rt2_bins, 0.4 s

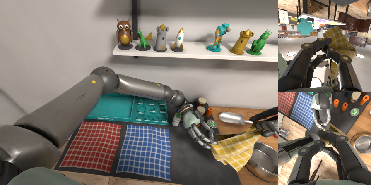R 416 -256 344, 13 39 -91, 71 -68 -19, 0, tips 0 -1 143, 23 -8 143, 0 12 150, -23 -6 143. L 420 -186 165, -69 -68 -24, 71 -71 -1, 0, tips 0 4 145, 23 8 142, 0 -12 148, -23 7 143. Base. Camera 134 22 651, 69 23 -69, 31 -95 0

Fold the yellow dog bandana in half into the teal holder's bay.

0 131 125 125 134 141 91 255 128 128 128 128 128 128 128 128 128 128 128 128 126 141 136 145 117 148 255 128 128 128 128 128 128 128 128 128 128 128 128 128 128 128
